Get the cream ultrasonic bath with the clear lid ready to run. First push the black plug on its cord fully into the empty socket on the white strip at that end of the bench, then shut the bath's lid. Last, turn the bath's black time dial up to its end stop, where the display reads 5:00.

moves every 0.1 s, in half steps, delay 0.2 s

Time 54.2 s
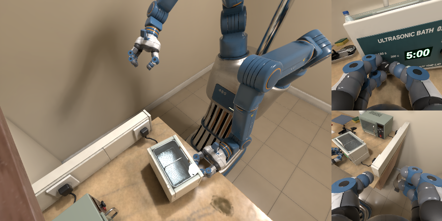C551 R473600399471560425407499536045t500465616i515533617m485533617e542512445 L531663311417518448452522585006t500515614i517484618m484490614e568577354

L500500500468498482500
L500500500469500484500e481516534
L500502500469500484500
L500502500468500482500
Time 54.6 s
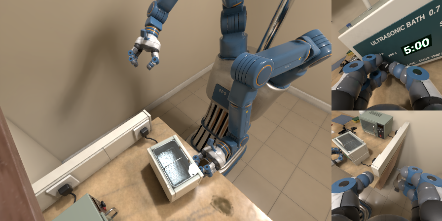C551 R473600399471560425407499536045t500465616i515533617m485533617e542512445 L531663311419517443456548576005t500515614i517484617m483491614e564580361

L501502498469500481500i496509495m503501500
L500502497478500486500i495509495
L500502497490498494500t500496498i498506497m502499501
Lt500499500i499504499m502496503
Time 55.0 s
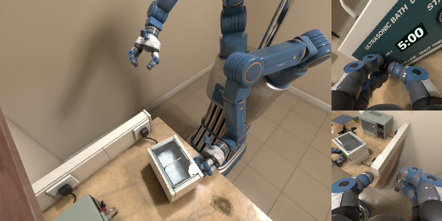C551 R473600399471560425407499536045t500465616i515533617m485533617e542512445 L531663311421514440464568564002t500513613i517486617m483492613e562583366

L500500497500500500500t500501501i499502499m502495503
hold
L498500499
hold
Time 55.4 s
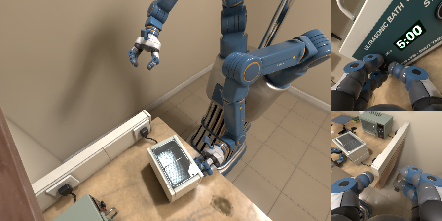C551 R473600399471560425407499536045t500465616i515533617m485533617e542512445 L531663311422514439464570562004t500514614i517486617m483490615e561583367

hold
Lt500499500i498503499
L500500500500500500500
hold
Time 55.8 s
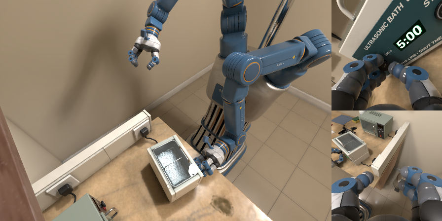C551 R473600399471560425407499536045t500465616i515533617m485533617e542512445 L531663311422514439464570562005t500515614i517485617m483488615e561583367

hold
hold
hold
L500500497t500503500i498499499m501496501
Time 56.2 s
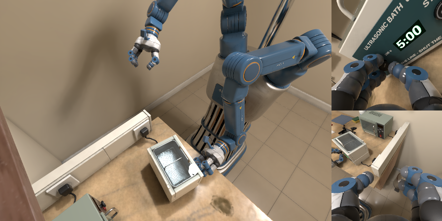C551 R473600399471560425407499536045t500465616i515533617m485533617e542512445 L531663311422514439464570562005t500514615i517486617m483488616e561583367

L498500496t500508501i498494500m501491502
Lt500511501i498490500m501488501
Lt500511501i498490501m501489501
Lt500507501i498490501m501493501
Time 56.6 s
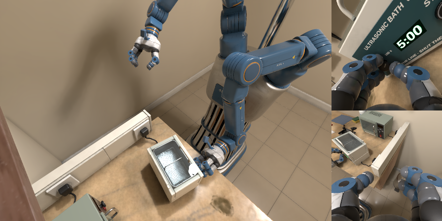C551 R473600399471560425407499536045t500465616i515533617m485533617e542512445 L531663311422514439464570562015t500520615i517483616m484482617e562583367

Li499495501
Lt500501500i500498500
L505500504
L522500514i500501500
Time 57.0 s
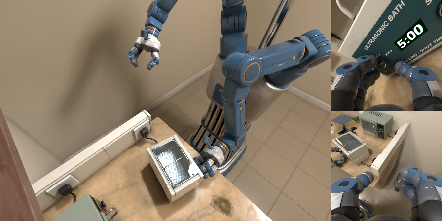C551 R473600399471560425407499536045t500465616i515533617m485533617e542512445 L531663311422514439464570562028t500526616i515475617m485476617e562583367

L537498522502500501500
L537496516
L530494505504498501500
L527486500513498501500
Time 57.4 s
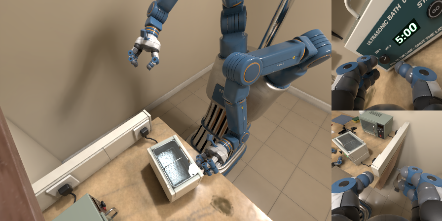C551 R473600399471560425407499536045t500465616i515533617m485533617e542512445 L537663314422514439464569563028t500526616i515475617m485475618e562583366

L525478498518496500500
L525472495523494501500
L524466494527494502500e516438485
L522462490533492502500e521426489
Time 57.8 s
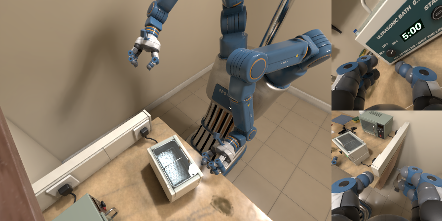C551 R473600399471560425407499536045t500465616i515533617m485533617e542512445 L543659314423521439461560570028t500526616i515476617m485475618e564574363

L521460489536492502500
L519458490534492501500
L518458489533492502500
L516458488534492503500
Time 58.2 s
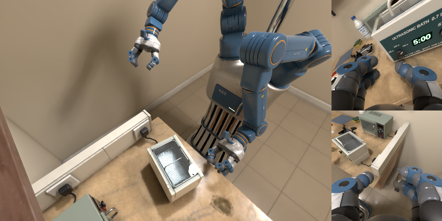C551 R473600399471560425407499536045t500465616i515533617m485533617e542512446 L548650312427535442456540580028t500526616i515476617m485475618e570557360

L516460488536494502500e552424487
L515460489534494501500e555428489
L513458488533492502500e564430487
L515458486534492503500e570434487
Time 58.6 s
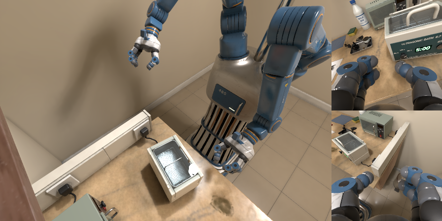C551 R473600399471560425407499536045t500465616i515533617m485533617e542512445 L551641309429548449450517585028t500526616i515476617m485475618e582540357

L513464488531494501500e566444489
L507478492518496500500
L503492497
hold
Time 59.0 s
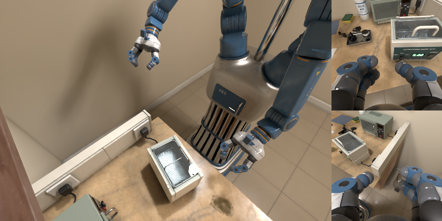C551 R473600399471560425407499536045t500465616i515533617m485533617e542512445 L554634306430557457446498584028t500526616i515476617m485475618e594529355

hold
hold
hold
hold
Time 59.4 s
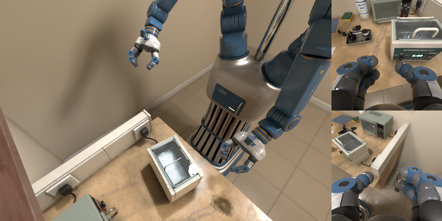C551 R473600399471560425407499536045t500465616i515533617m485533617e542512445 L554634306430557457446498584028t500526616i515476617m485475618e595529354

L499500502
hold
hold
hold
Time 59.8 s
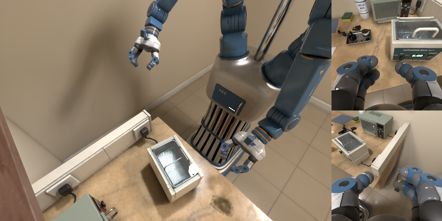C551 R473600399471560425407499536045t500465616i515533617m485533617e542512445 L553634306430557457446498584028t500526616i515476617m485475618e594529354

hold
hold
hold
hold
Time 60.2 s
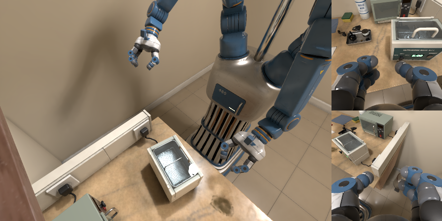C551 R473600399471560425407499536045t500465616i515533617m485533617e542512445 L553634306430557457446498584028t500526616i515476617m485475618e594529354

hold
hold
hold
hold
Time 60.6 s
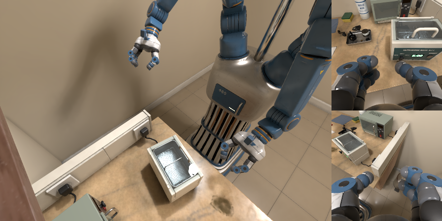C551 R473600399471560425407499536045t500465616i515533617m485533617e542512445 L553634306430557457446498584028t500526616i515476617m485475618e594529354

done
